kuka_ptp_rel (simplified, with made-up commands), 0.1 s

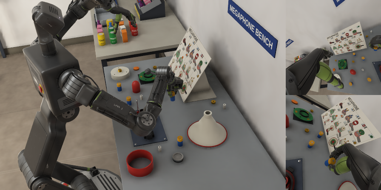R joints 45 43 -41 100 52 -71 12, 542 -203 118, 0 -1 -100, 89 46 0, 18, tips 15 30 124, 25 63 125, 6 63 125, -10 41 57, -21 40 52. L joints 108 25 -65 105 77 -110 73, 448 63 431, 0 0 -100, -100 0 0, 96, tips 15 12 123, 21 -106 124, 4 -106 125, -13 -107 122, -28 -104 102. Torso joints 457. Base. Camera -288 -1356 1163, 40 70 -59, 84 -54 -8

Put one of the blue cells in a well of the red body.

R: PTP_REL {A1 0.39, A2 1.79, A3 0.07, A4 4.63, A5 3.65, A6 -1.17, A7 -1.55}
R: GRIP(3.2)
R: SET_ring({ring_x -0.9, ring_y 0.8, ring_z -0.7})
L: PTP_REL {A1 0.04, A2 -0.02, A3 0.02, A4 -0.09, A5 0.02, A6 -0.01, A7 -0.06}
